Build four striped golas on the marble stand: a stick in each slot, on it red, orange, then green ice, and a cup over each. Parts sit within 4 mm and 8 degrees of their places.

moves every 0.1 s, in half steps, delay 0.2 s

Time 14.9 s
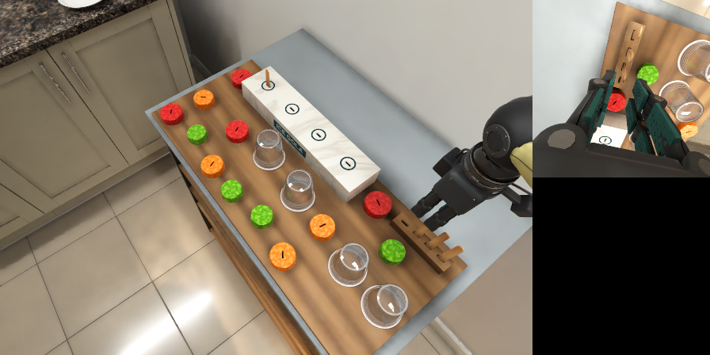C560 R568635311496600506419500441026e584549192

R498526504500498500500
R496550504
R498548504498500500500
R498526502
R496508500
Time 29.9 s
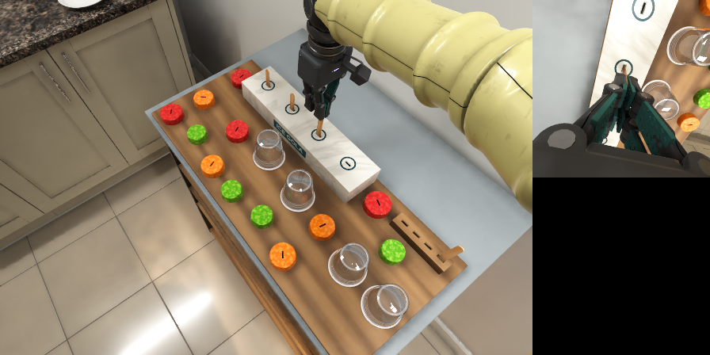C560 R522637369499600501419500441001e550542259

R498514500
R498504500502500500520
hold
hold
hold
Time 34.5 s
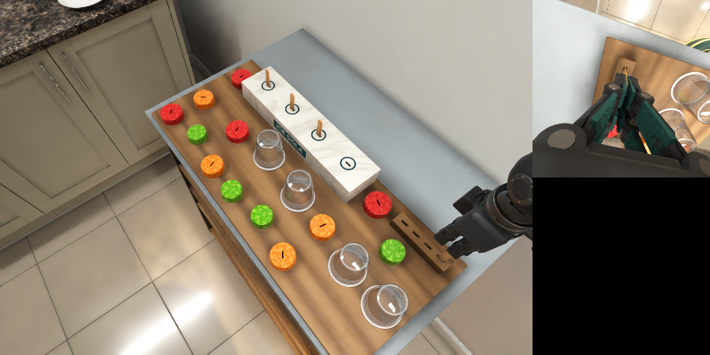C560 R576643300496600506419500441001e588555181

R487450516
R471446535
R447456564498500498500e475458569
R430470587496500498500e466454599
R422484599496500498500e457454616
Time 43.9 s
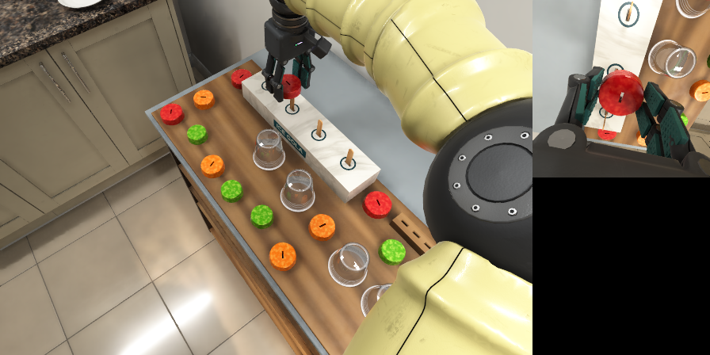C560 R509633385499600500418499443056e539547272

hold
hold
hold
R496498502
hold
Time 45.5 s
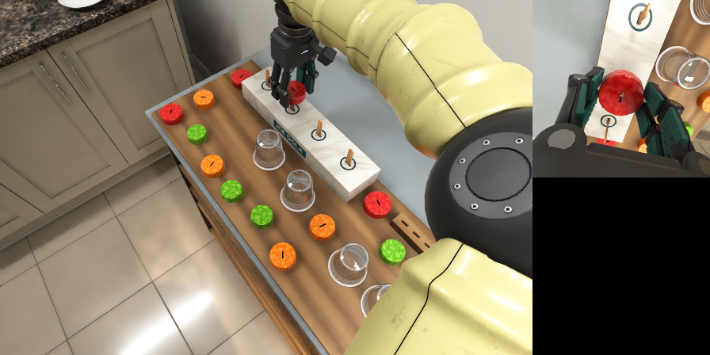C560 R510638386500600500419500442056e539548274

R500500500
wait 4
R500498498
hold
hold
hold
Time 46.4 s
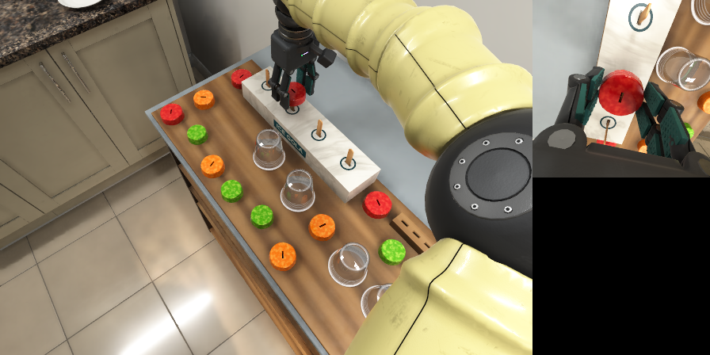C560 R510638386500600500419500442056e539548273

hold
R500518500
R500536500
R500546500
R498542500
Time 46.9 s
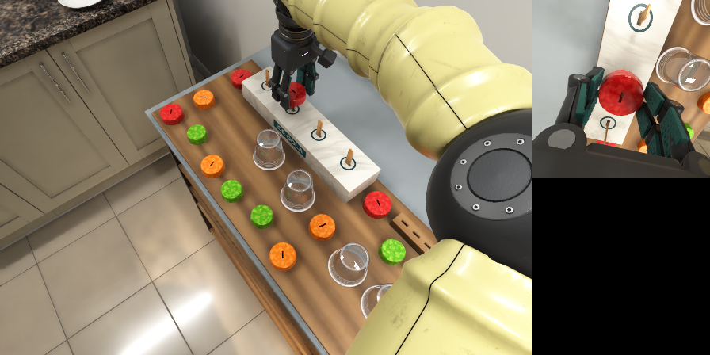C560 R510641385500600500419500442056e539549274

R498528500502500500500
R500514500
R500506500e506508500
R500502500500500500510
hold
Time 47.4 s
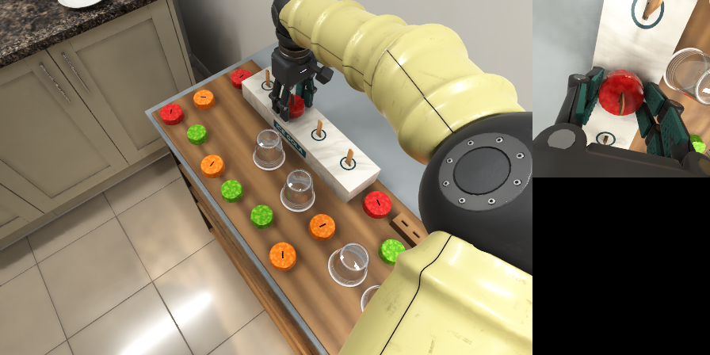C560 R510649386500600500419500442056e540552276

hold
hold
R498496498
R498474500
R498448500
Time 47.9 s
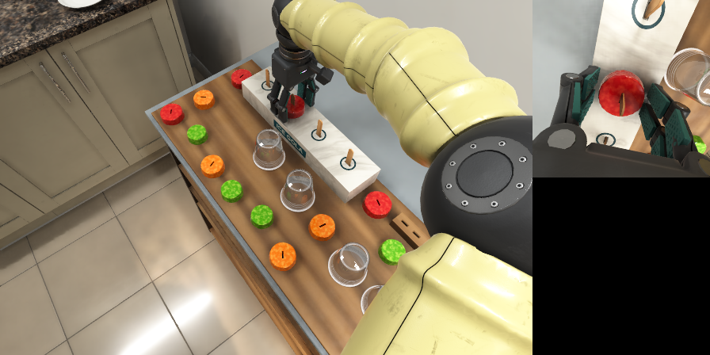C560 R510649386500600500419500442066e540552275

R496436504
R488444512500502500503
R466468541498506500500e465506531
R443492568498510500500e442528560
R426508587500514498500e421542575
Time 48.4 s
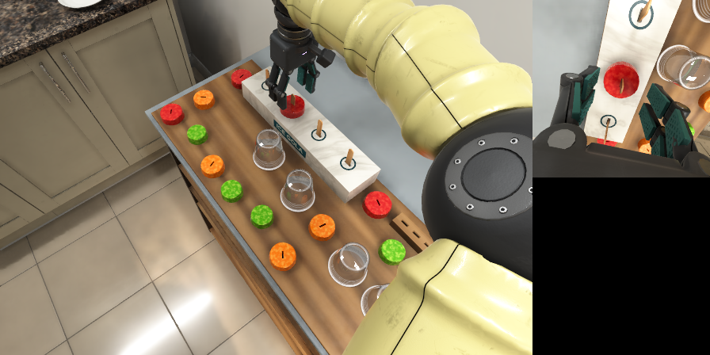C560 R508636388500600501418500443069e535548276

R418512595502518498500
R416522597502520500500
R420536593502520500500
R433558579502516498500
R446574560502512498500
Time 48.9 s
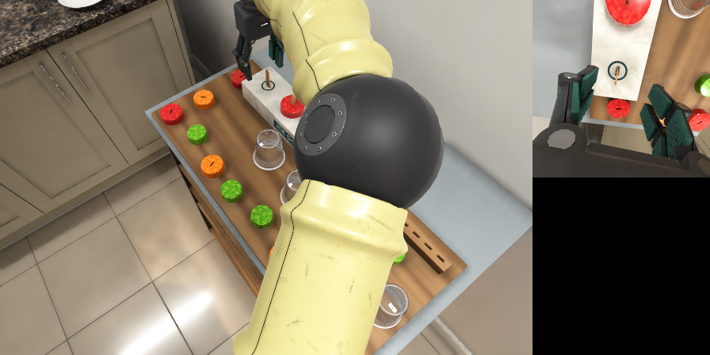C560 R488639412500600500410499456069e510564298

R469570533502508500500
R492554512502504500500
R500528500e508516504
R500508500
hold
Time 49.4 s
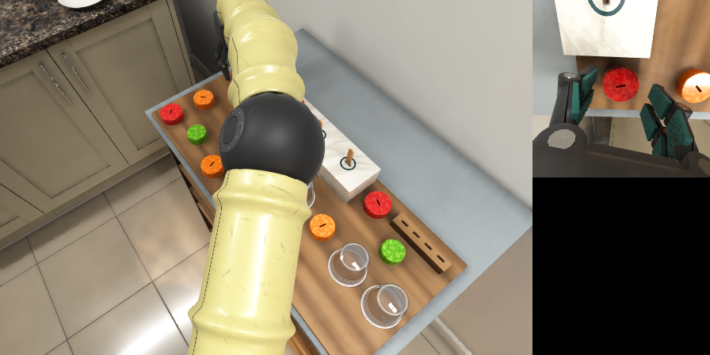C560 R478655422500600500407500464069e500579306

hold
hold
R504500498
R504512498
R502532500
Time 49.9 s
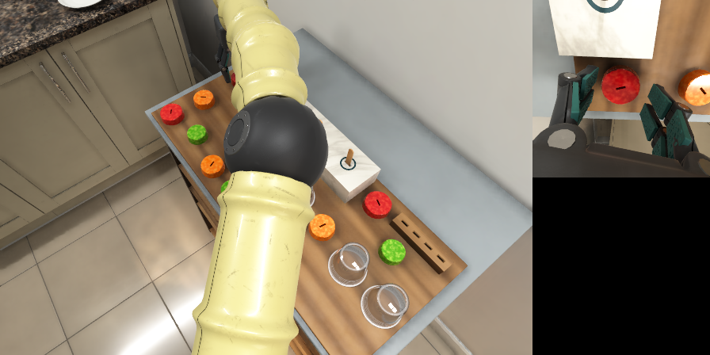C560 R478656422500600500407500464069e501579306

R500540500500498500500
R500528500
R500510500
hold
R498500500500500500481
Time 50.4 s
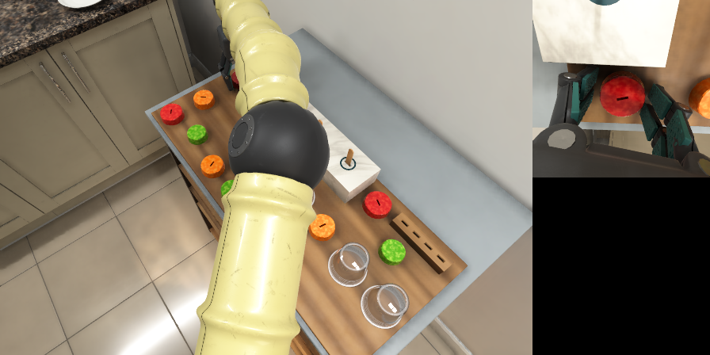C560 R479663423500600500407500463069e501582306

R498500500
hold
hold
hold
hold
R498500500
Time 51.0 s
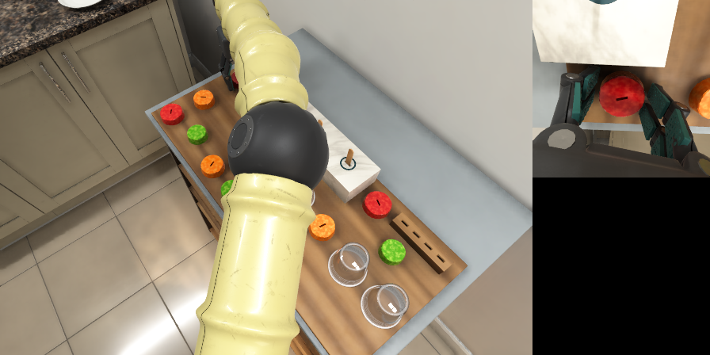C560 R479663423500600500407500463056e501582306

hold
R500486500500498500493
R500464500500492500504
R502440498500476500500
R504424494500454500500
R508422490498442500500
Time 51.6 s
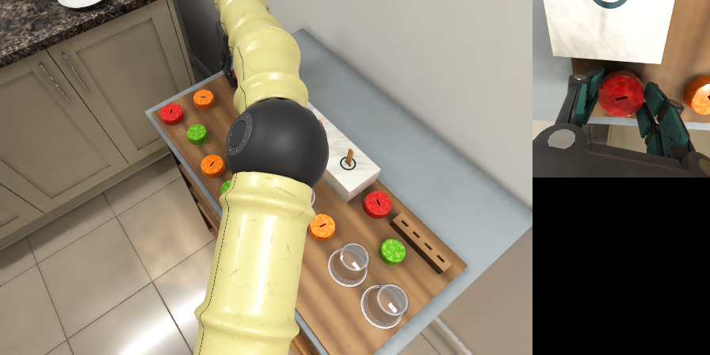C560 R479656423500600500411500455056e501578305

R513428486498438500500e521472485
R519440483500438500500e531470481
R523446477500438500500e537468477
R529452471498438500500
R536462463498436500500
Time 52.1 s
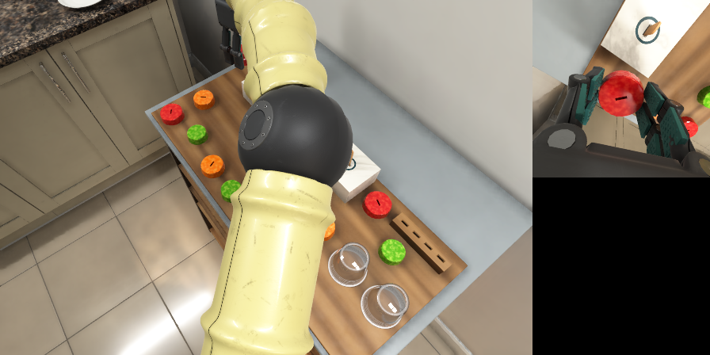C560 R483637418500600501450501413056e507569300

R542476456498438502500
R552490448498440502500
R548504454500450500500e572486463
R529518471500470500500
R511522486498486500500
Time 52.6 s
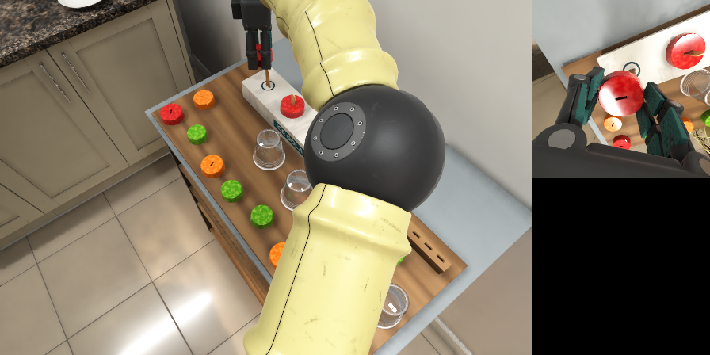C560 R495632407500600501505501400056e525561290

R502512496
hold
hold
hold
R500500500
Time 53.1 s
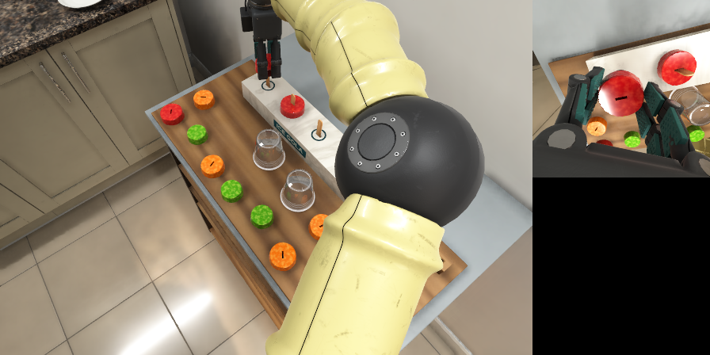C560 R496635405500600500511500401056e527562289

R498500500
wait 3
R498502500
R498506502
R498508502
R500508500
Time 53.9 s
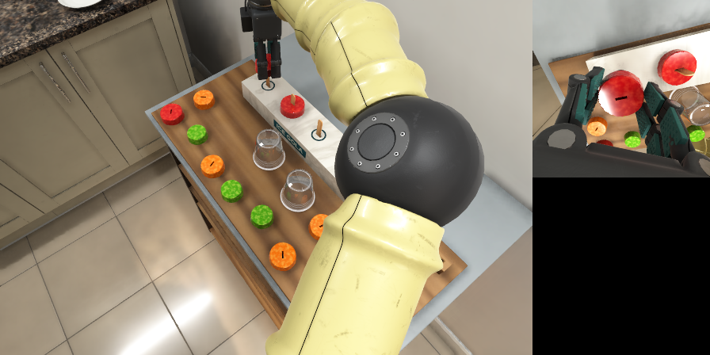C560 R496635405500600500511500401056e527563290

R500510498
R500510500
R500508500
hold
hold
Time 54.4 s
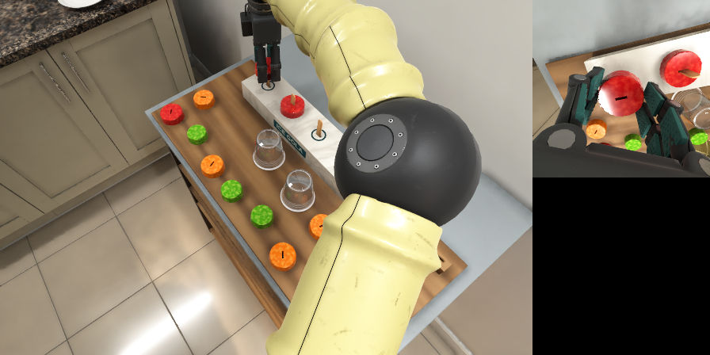C560 R496638405500600500511500401056e528564290

hold
hold
R498516500
R498534500
R500546500
R500544500
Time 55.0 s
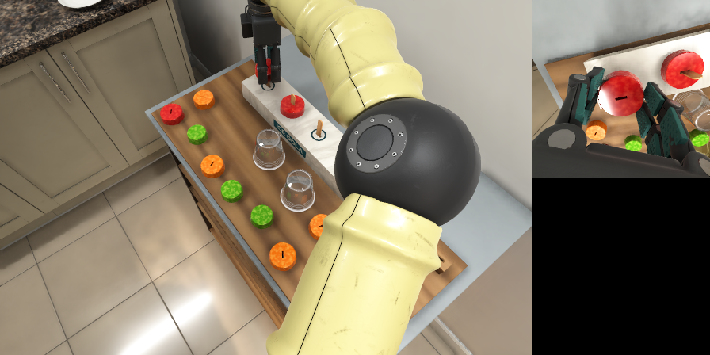C560 R496641405500600500511500401056e528565291

R500532500
R498514500
hold
R500500498500500500510
R500500500
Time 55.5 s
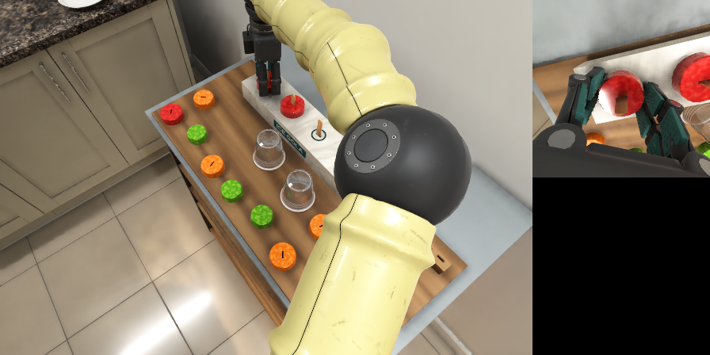C560 R496649405500600500511500401056e528567292

Re506508500
hold
R500496500
R500478500
R500454500
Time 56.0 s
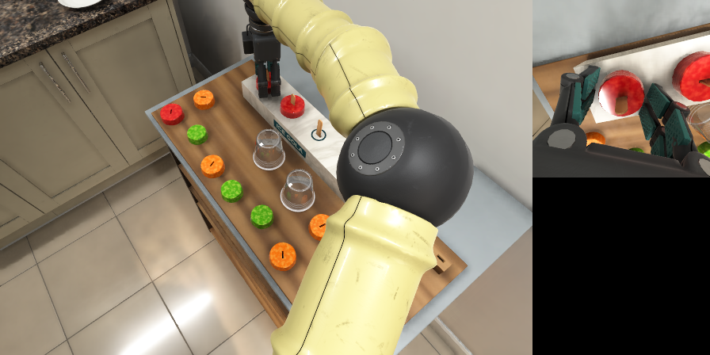C560 R496649405500600500511500401066e529568291

R496432498500502500500
R488428496500506500503
R458450492500522500500
R426478487500538500500e468472501
R411498484500550500500
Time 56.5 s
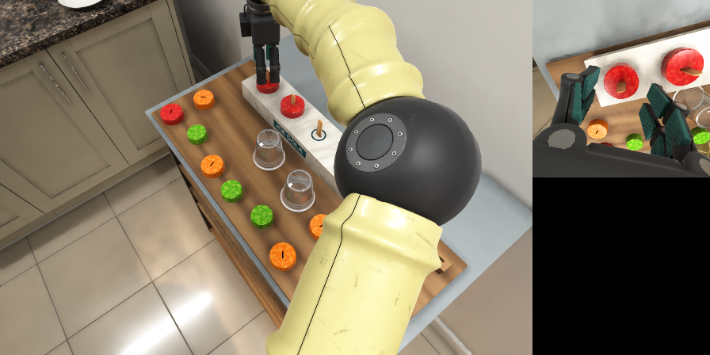C560 R494635404500600500506500400069e525560289

R413500482500560500500
R415502483500564500500
R421504485500562500500
R422510487500562502500e454480504
R424510487500562502500e452482504
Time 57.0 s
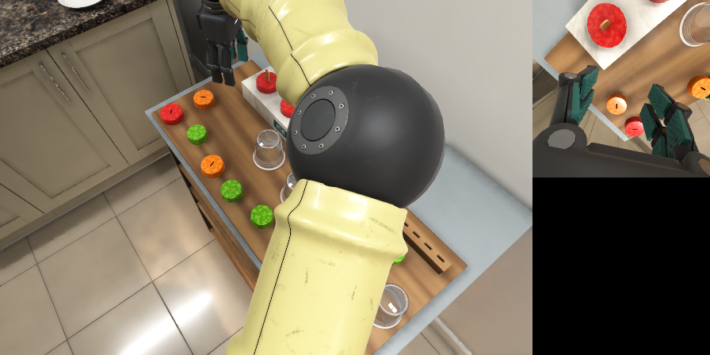C560 R471634400500600500455500411069e512552290

R425514485500562500500e446480504
R423516485500562500500
R423524485500562500500
R423536485500564500500
R430554487500560500500
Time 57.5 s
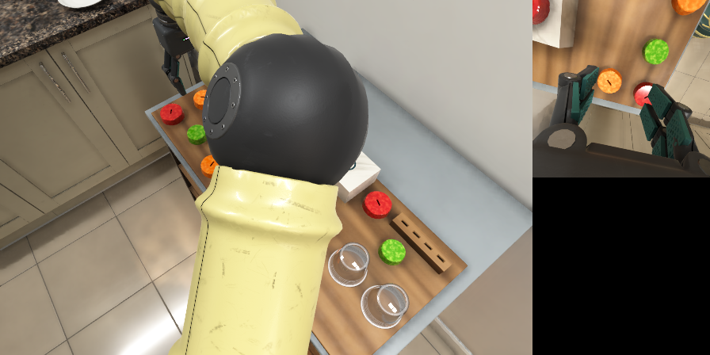C560 R450638396500600500413500451069e496546291

R440568490502554500500e449510514
R464564495502536500500e469516515
R486546497500518502500
R498524498500508502500
hold
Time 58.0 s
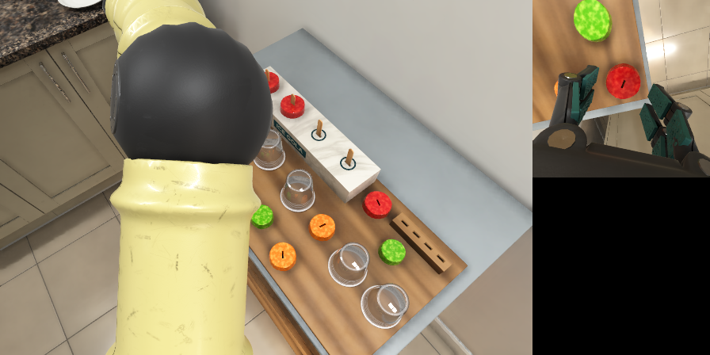C560 R435654393500600500400500495069e484549295

R500498500
hold
hold
hold
hold
R504498498
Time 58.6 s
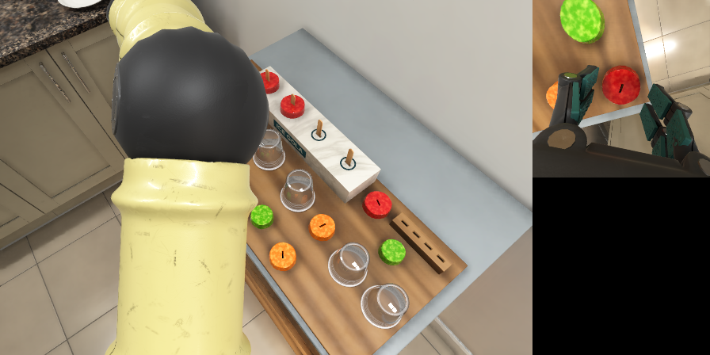C560 R435656393500600500400500497069e484549295

hold
hold
hold
R498522500
R496542500500502500500
R496538502
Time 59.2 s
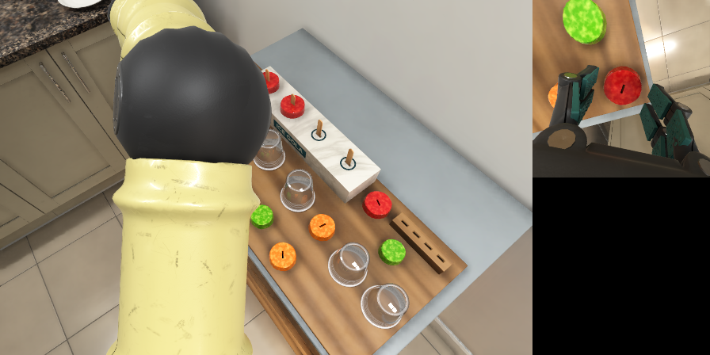C560 R435656393500600500400500497069e485549295

R498520502
hold
R500502498500500500482
hold
hold
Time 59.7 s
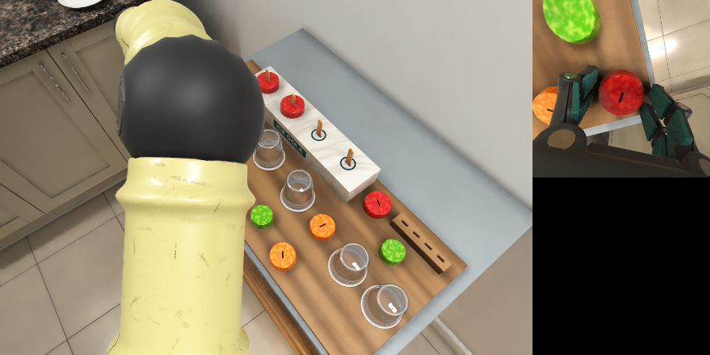C560 R435662393500600500400500498069e484552297

hold
R500494500
R500472500500498500493
R506446496500496500504
R530420489500492500500
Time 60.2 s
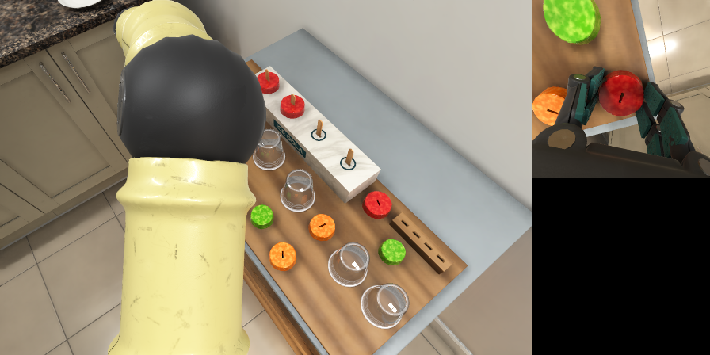C560 R435662393500600500400500498056e484551296

R561408482500486500500e554452460
R587418473500482500500e578454455
R605436468498478500500e588462454
R614452465498476500500e592468452
R618464463498476500500e592478452
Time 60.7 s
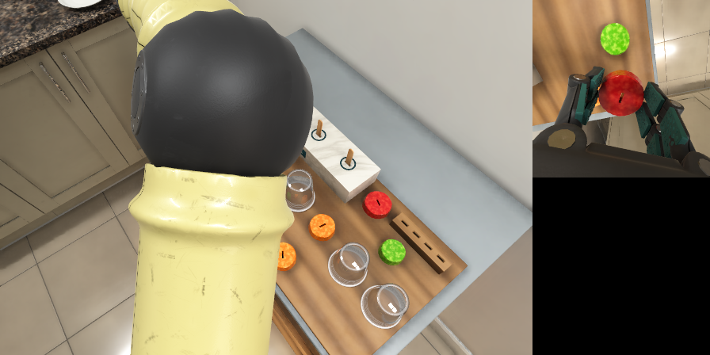C560 R450641389500600501401500486056e499538285

R622474463498474500500e592484450
R624480463498474500500e592492450
R628486461498474498500e592496448
R626490461498474498500e590502448
R624492461500476500500
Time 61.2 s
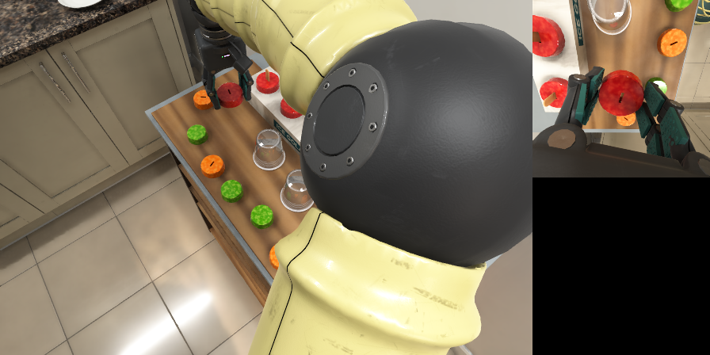C560 R483633379500600500407500462056e525534271

R622496463500478500500
R618500465498482500500e572512451
R607504468498486498500e564516457
R575514477500490498500
R537522487500494500500
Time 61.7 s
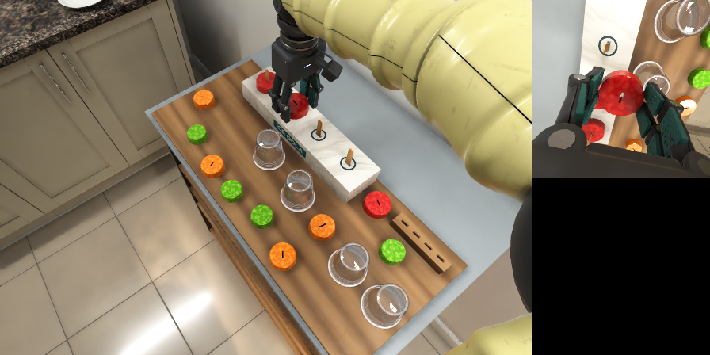C560 R516631369499600500417500444056e547537257

R510516496
hold
hold
hold
hold
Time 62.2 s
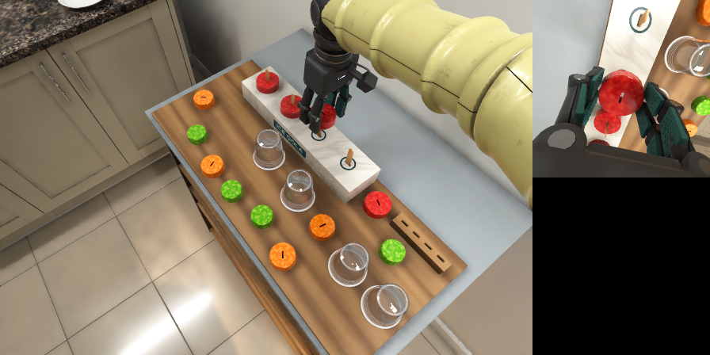C560 R524635366500600500420500441056e550539255

R498500502
R496500502
R496500502
hold
hold
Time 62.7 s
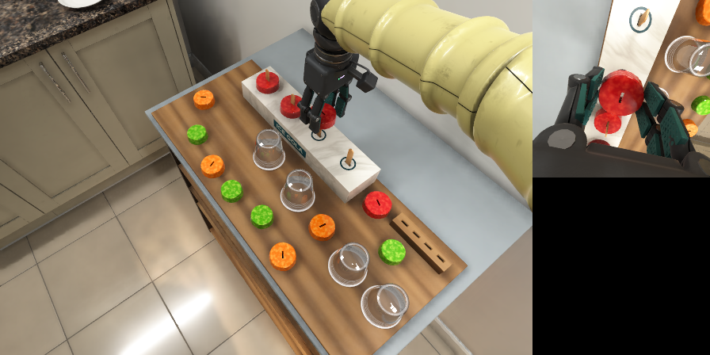C560 R524635367500600500419500441056e550539255

hold
R498502500
R500506500
R500508500500502498500
R500510500
R498510500
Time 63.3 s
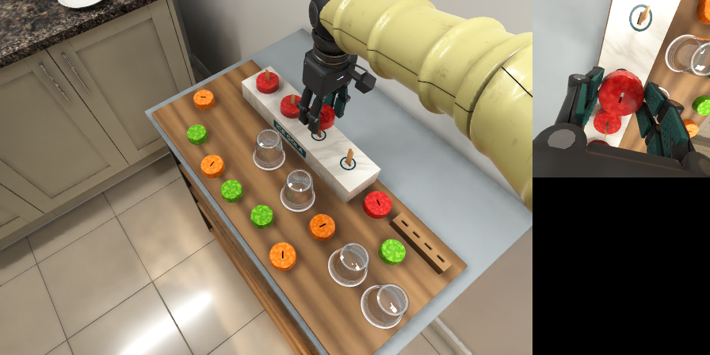C560 R524636367500600500419500441056e550539256

R500510498
R500506500
R500502500
hold
hold
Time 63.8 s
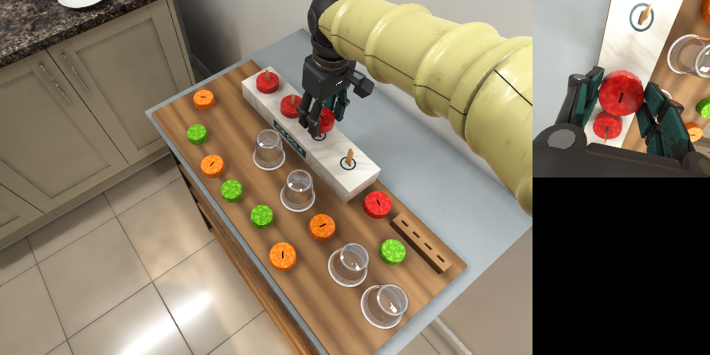C560 R524638367500600500419500442056e549539257

hold
hold
hold
R500498498
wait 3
R498518500
R500536500
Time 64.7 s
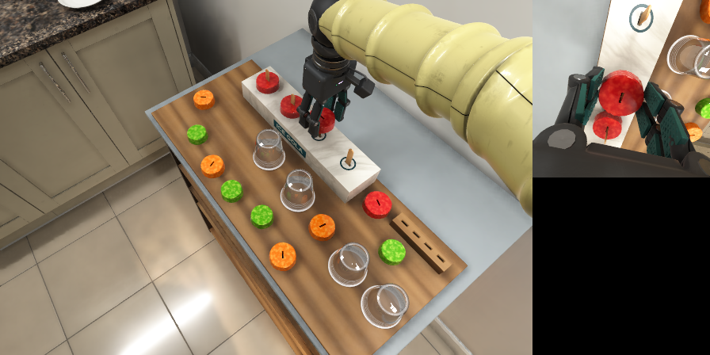C560 R524638367500600500419500442056e550539256

R500546500e510522512
R498542500
R498530498
R498514498
R500504500
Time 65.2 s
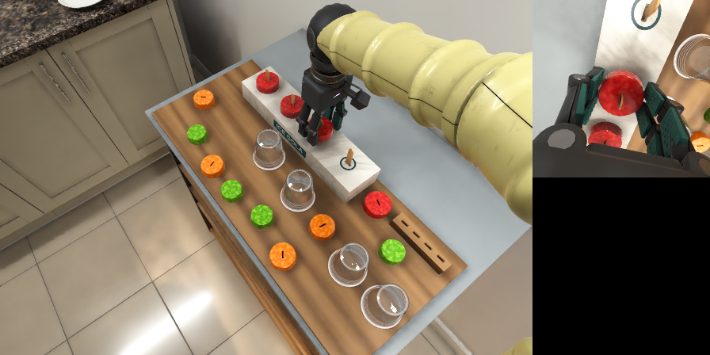C560 R524648367500600500419500441056e551543259

R500502500500500500510
hold
hold
hold
R498494500
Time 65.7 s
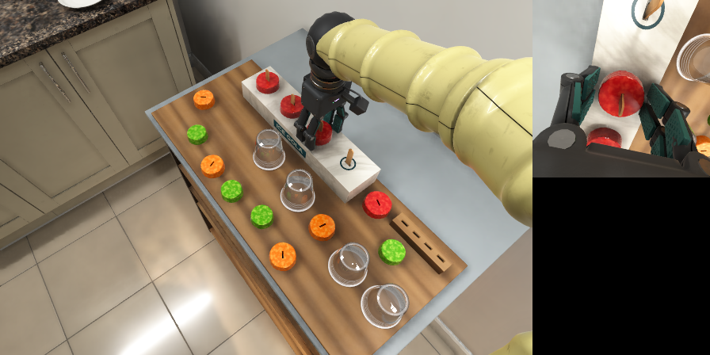C560 R524649366500600500419500441066e551544259

R500472502
R500448500
R502438494
R509446486500500500503
R530468461500504500500e524484455
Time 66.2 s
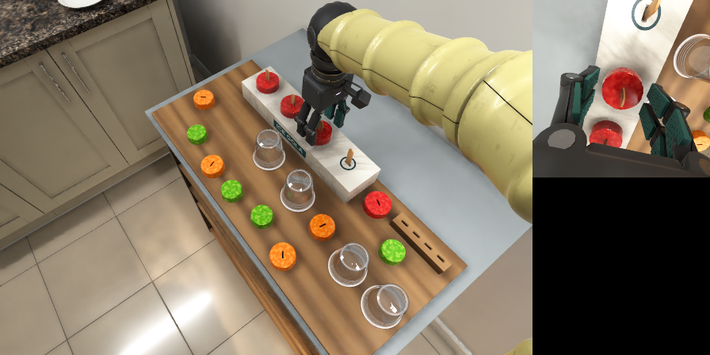C560 R524642366500600500419500442066e550540256

R553492432498508500503e545488434
R570504409500512502500e551488416
R576510399500514502500e552488406
R574520399498516500500e552496408
R572532403498516500500e547504416
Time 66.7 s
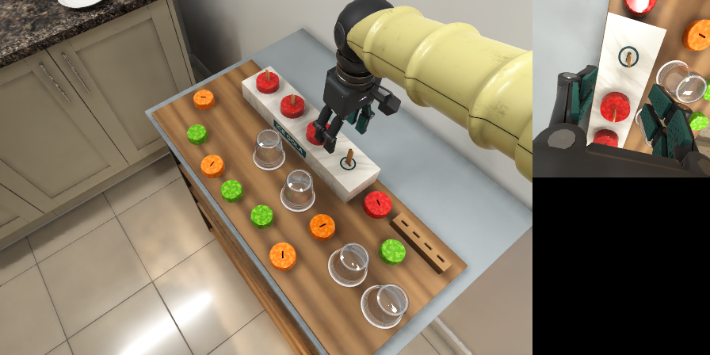C560 R537637350500600501415500447070e561536237

R561556418498514500500e541512436
R547572436498510500500e534520461
R525568467498506500500e520520491
R508552490e508516510
R498526500e502508512
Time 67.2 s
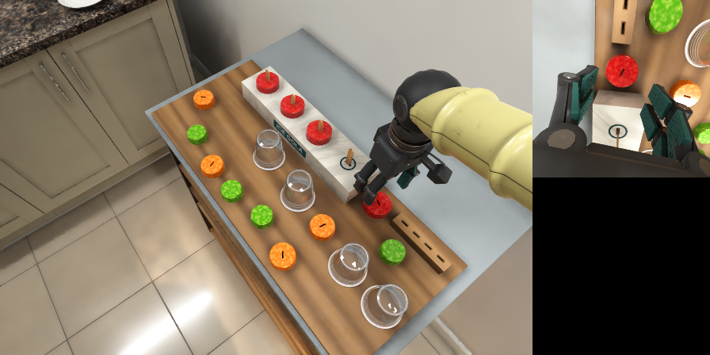C560 R553651329499600500409499458070e571539223

R498508500500500498500
hold
hold
R498498502
hold
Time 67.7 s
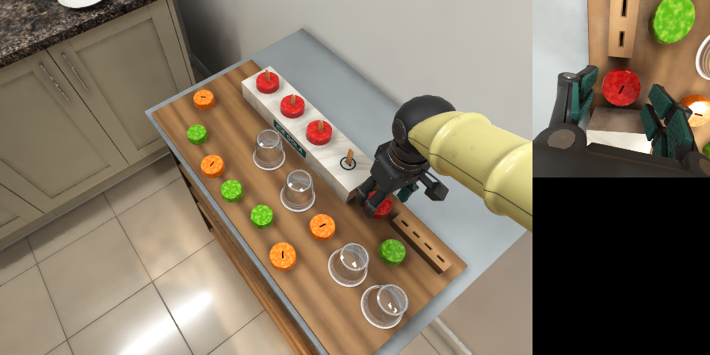C560 R554656328500600500409500458070e571540224

hold
R498498502
hold
hold
hold
